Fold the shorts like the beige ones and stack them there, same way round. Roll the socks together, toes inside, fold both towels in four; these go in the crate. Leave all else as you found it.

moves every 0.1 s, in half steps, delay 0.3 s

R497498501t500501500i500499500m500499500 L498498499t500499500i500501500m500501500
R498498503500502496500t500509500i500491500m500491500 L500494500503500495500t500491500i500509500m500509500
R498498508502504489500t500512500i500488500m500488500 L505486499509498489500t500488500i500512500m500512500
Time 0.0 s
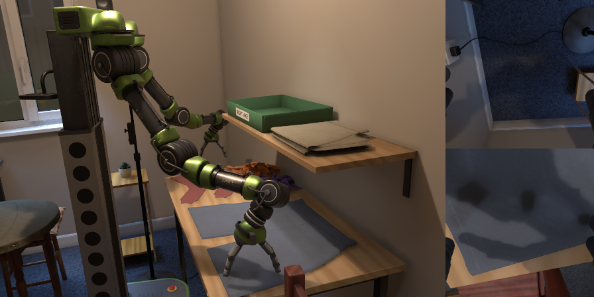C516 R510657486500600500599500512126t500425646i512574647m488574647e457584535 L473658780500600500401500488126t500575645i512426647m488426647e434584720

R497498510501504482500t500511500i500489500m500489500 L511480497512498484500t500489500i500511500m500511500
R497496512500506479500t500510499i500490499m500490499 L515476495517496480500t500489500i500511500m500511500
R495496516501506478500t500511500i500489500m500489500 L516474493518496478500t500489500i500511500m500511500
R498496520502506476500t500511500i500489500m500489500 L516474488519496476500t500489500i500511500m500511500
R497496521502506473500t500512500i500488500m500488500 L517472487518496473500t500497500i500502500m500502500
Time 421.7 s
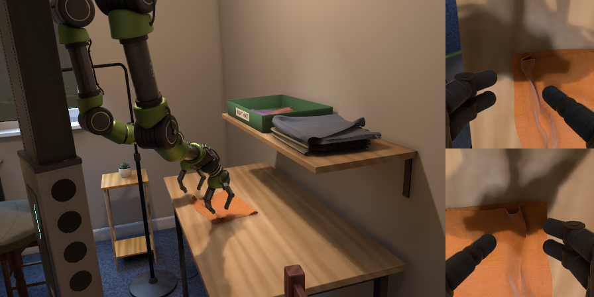C516 R485653588495600499410495456045t500468645i512530647m488530647e448557509 L455649637497600500597503523044t500531645i512470646m488469646e379559583

hold
hold
R492494491501508498500t500496500i500504500m500505500 L507494488501506498500t500505500i500495500m500496500
R482488483503516499500t500490500i500510500m500510500 L519490476503514499500t500511500i500490500m500490500
R473484475503524499500 L529488466503520499500i500490500
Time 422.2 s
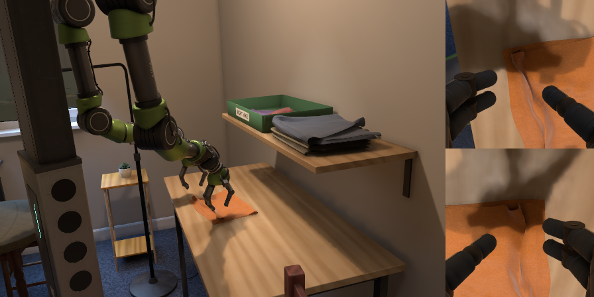C516 R485651589495600499410495456045t500468645i512530647m488530647e447557507 L457646637500600500598500518044t500531645i512470646m488469646e378559582

R470482471502528501500 L533486459503522499500
R469480470503530499500m500503500 L535486456503524499500
R468480467504534500500 L537484452504526498500
R466480466504536500500 L538484450504528498500
R463482464503538502500 L538486446504530498500
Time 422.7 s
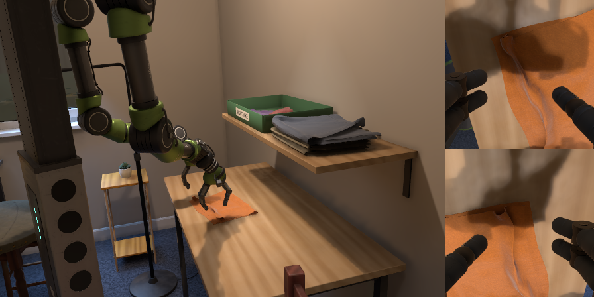C516 R481649585495600501405496469064t500459645i512539647m488539647e445558503 L462644631501600502600499507064t500541645i512460646m488460646e378559582

R464482463503540502500 L538488443504530498500
R462484462504540500500 L537490441504532498500
R463488460504542500500 L534490439504532498500
R462490462504542500500 L528492435504532498500
R465494461504544500500 L522496434502534497500
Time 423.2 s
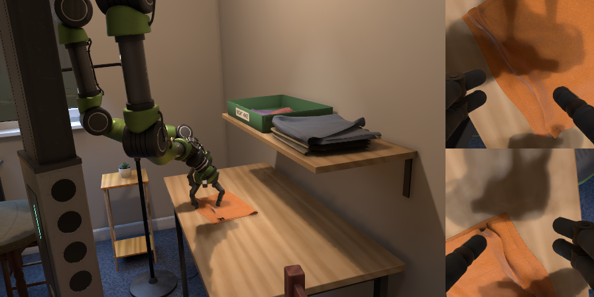C516 R474645578496600506400496496065t500459645i512540647m488540647e443559495 L471642620503600505599498485065t500542645i512460646m488460646e379559582

R467496462504542500500 L520498433502534497500
R467498462503542502500 L518500434504534498500
R468498463503542502500 L518500434504532498500
R469498466503542502500 L517502436504532498500
R472498465504540500500 L516502437504530498500
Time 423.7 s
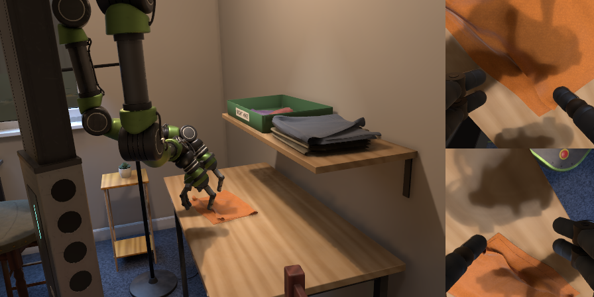C516 R467643569499599510404496527065t500459645i512540647m488540647e441559488 L477641607506600507592497461065t500542645i512460646m488460646e380559581

R472498468504538500500 L516502440504530498500
R474498469504536500500 L514502444503528499500
R478498471503534502500 L512504447501526498500
R480498475502530501500 L512504451501524498500
R484500477502528501500 L512506456501522498500
